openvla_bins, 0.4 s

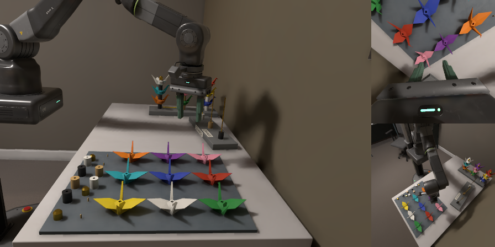R 12 -23 782, -3 93 38, -90 -19 39, 48. Base. Camera 381, 7 -95 -31

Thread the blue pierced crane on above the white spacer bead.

104 156 94 144 223 140 112 128 128 128
